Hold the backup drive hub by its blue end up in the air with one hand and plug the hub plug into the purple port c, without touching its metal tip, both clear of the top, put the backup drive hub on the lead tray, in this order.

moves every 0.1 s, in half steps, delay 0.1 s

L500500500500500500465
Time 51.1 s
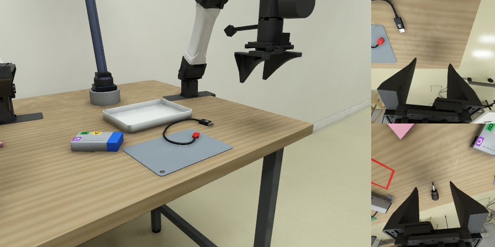C521 R414537362500600500587499549075 L544537434500600500587500550075

R509504506500494500500 L494504499498498498500
R525510518500484500500 L482510498493494494500
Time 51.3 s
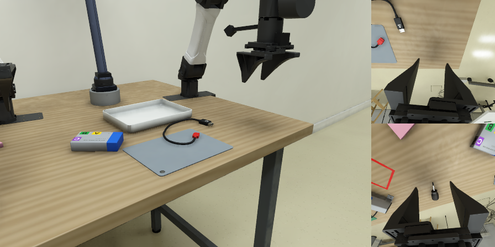C521 R415537362500600500587499549075 L544537434500600499587500549050

R546518535500468500500 L468518497488490491500
R565524549498454500500 L452526493483486486500
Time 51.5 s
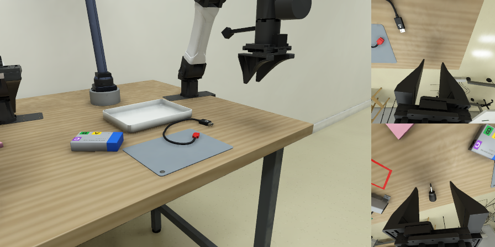C521 R417538364500600501584499554075 L542538434502600497586500551040

R578530556498446500500 L446530494481482484500
R583532559498442500500 L444532496480480481500
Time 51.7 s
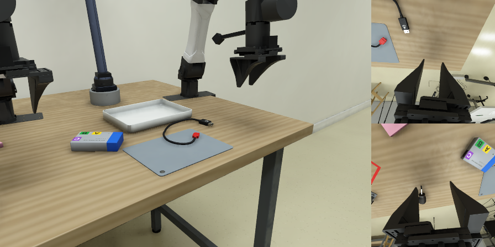C521 R424541369500600501574499567075 L537541433507599492583499555040

R585532562500442500500 L442532495480480481500
R583534561500442502500 L442532495477480483500
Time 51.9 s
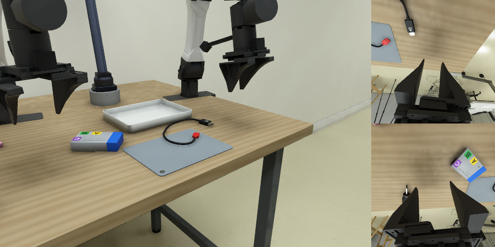C521 R432544374501600500560500580075 L532544433513598486580498560040

R583536561500442502500 L442532495477482483500
R585536562500440500500 L442532495478482481500
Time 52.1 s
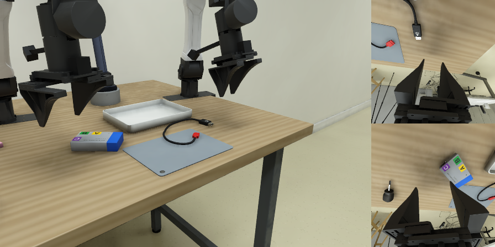C521 R440547380500600500544500590075 L526547432520596480576498565040

R580532557500444500500 L446530496479482483500
R575528551498450500500 L450528495481482485500
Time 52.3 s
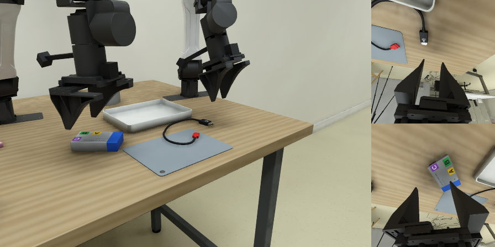C521 R447550386500600500527500596075 L520550432527593474572498569040

R558524542500460500500 L460522495484486488500
R544518530500470500500 L470516497490490490500
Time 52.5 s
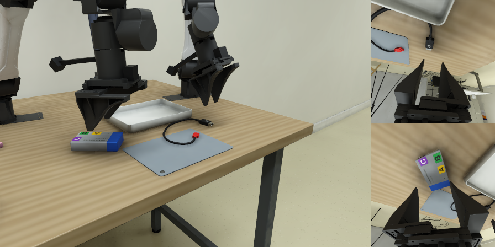C521 R454553391500600500512500599075 L516553431532590471568500573040

R529512519500480500500 L482510498493494492500
R516506510 L492504498
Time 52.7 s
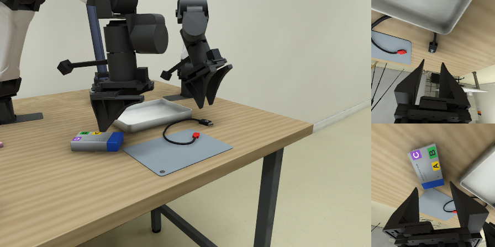C521 R458554393500600500503500600075 L513554431535588469566499575040

hold
L500500498498498500500
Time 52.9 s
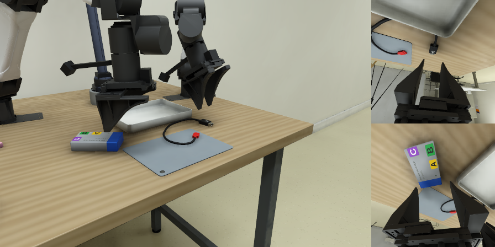C521 R459555394500600500501500600075 L513555431536588469566499575040

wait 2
R503508495500498502500 L501506496500498502500
R505518489500496502500 L503516495499500504500
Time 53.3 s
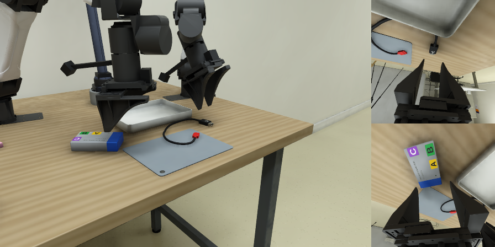C521 R459555394500600500500500600075 L512555431536588469566500575040

R505530487499496504500 L502530492
R505538487499496504500 L502538492501502504500
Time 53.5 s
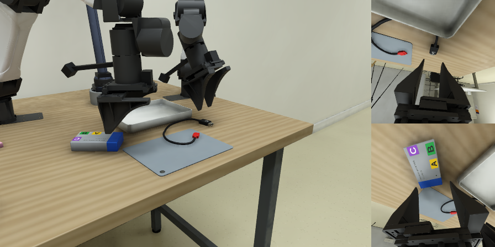C521 R459556394499600500500500600075 L513556431536588469565500576040

R502540490 L501540494
R501538494 L500536498
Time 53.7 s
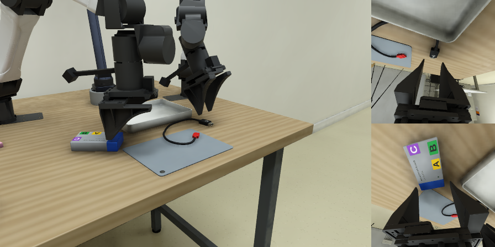C521 R459559393498600500499500600075 L513559430534589469566501575040

R501532496 L500528498
R499524496 L498520498
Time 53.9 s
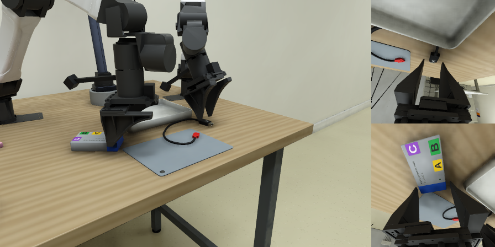C521 R460563392498600500498500600075 L513563430534589469566501575040

R499514496 L498512500
hold
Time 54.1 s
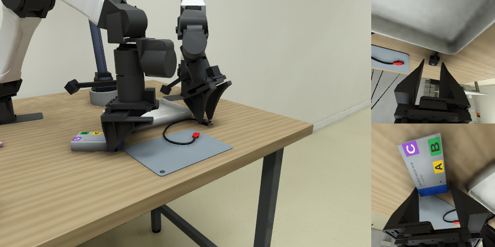C521 R460565392498600500498500600075 L513565430534589469566501575040

hold
hold
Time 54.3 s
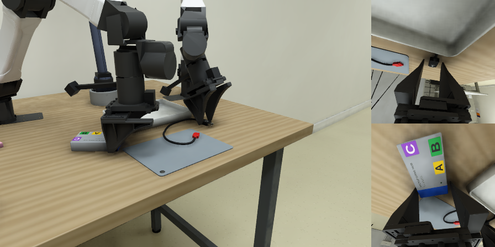C521 R460565392498600500498500600075 L513565430534589469566501575040

R498504498500498500460 L498502498500500500460
R498504498500498500460
R500502498500498500460
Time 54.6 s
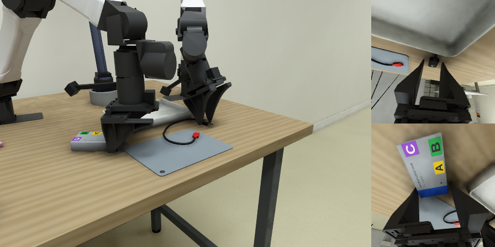C521 R460565392498600500498499600075 L513565430534589469566501575031

R500502498500500500490
R500502498500500500490
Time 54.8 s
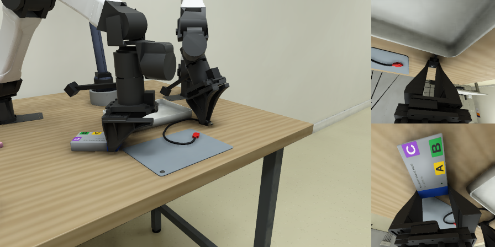C521 R459566392498600501498499600060 L513565430534589469566501575019

R500502498500500500490
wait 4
R499496496500510500500
R495490495500524500500
R489484493500540502500
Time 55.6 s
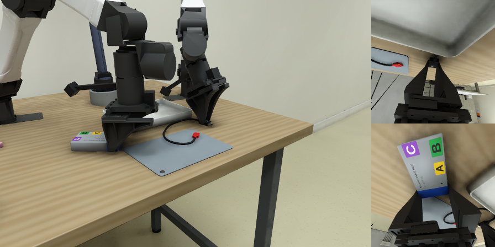C521 R460565392498600501500499600060 L513565430534589469566501575019

R485484495500552502500
R482486496500560502500
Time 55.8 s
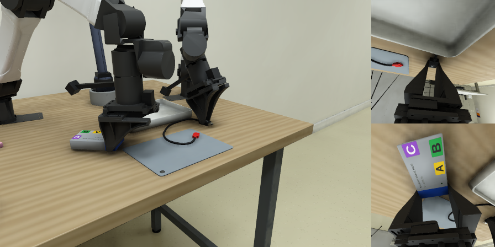C521 R459564391498600501511500599060 L513565430534589469566501575019

R480488496500562500500
R480492496502562500500
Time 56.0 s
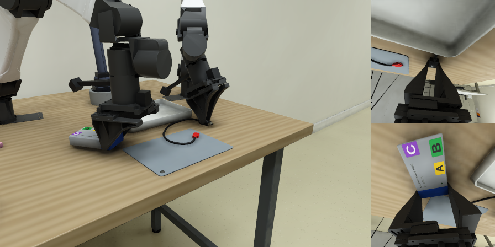C521 R458563390498600501530500595060 L513565430534589469566501575019

R480494496502562500500
R482496496502562502500
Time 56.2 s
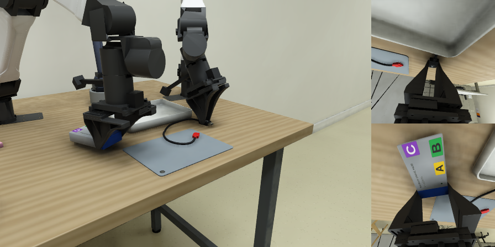C521 R456563390499600501549500587060 L513565430534589469566501575019

R482496496502562502500
R482496496500562500500
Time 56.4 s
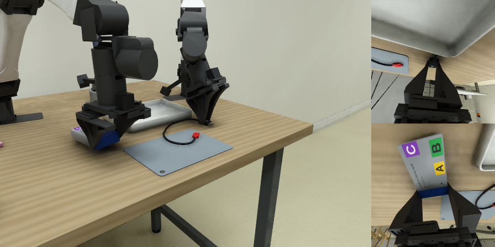C521 R455563389498600502565500576060 L513565430534589469566501575019

R484496497500562500500
R484496497502562500500
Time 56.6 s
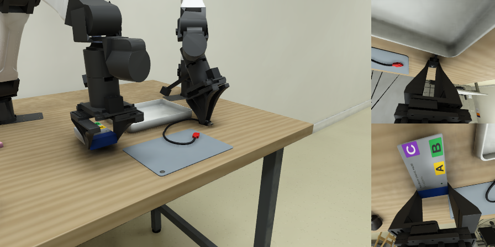C521 R453563388498600502579500561060 L513565430534589469566501575019

R484496497502562500500
R484496497502562498500
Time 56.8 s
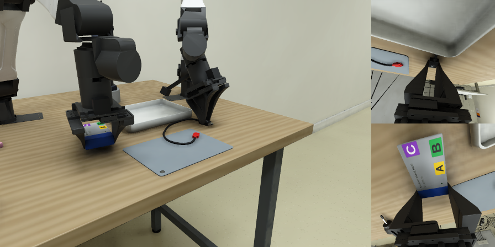C521 R452563388499600502590500544060 L513565430534589469566501575019

R484496497500564498500
R486498497502562498500
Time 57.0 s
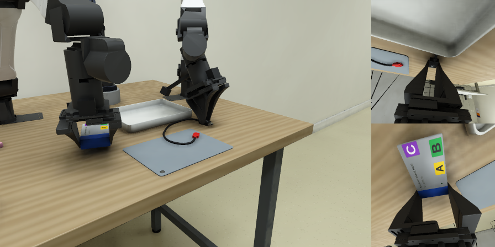C521 R450563387499600502597500526060 L513565430534589469566501575019

R486502497502562498500
R488508497502556498500
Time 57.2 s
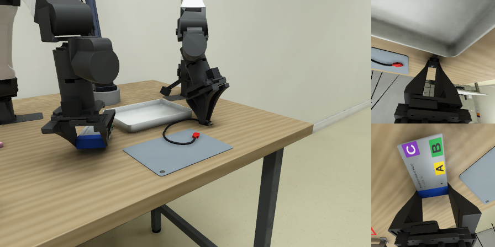C521 R449563386500600502600500505060 L513565430534589469566501575019

R490512498502550498500
R494512499502540498500
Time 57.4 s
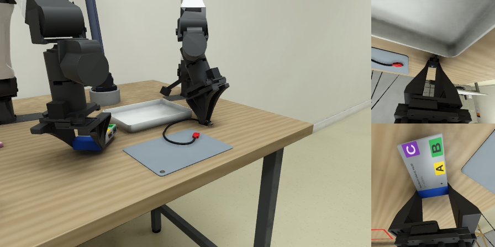C521 R447564386500600502599500486060 L513565430534589469566501575019

R498508502500528498500
R500504502501516496500
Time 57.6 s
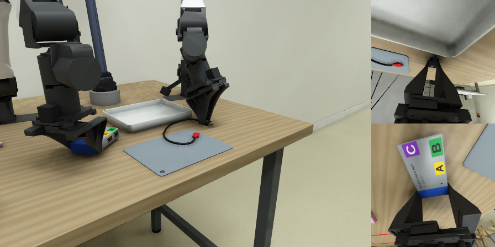C521 R446566385500600502596501473060 L513565430534589469566501575019

R500502502502508498511
R501502504
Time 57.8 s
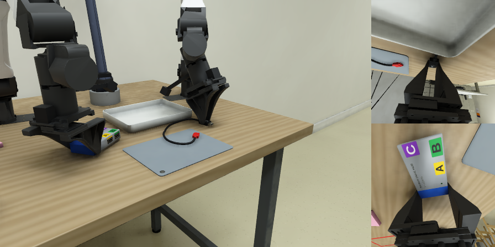C521 R446566385501600501595500467060 L513565430534589469566501575019

hold
hold
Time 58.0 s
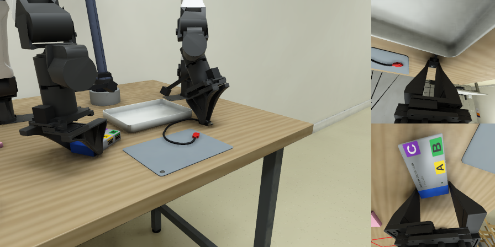C521 R446566385501600502594500467071 L513565430534589469566501575019

R502500502504502499500
R503496503513502495500
R503492505527500490500
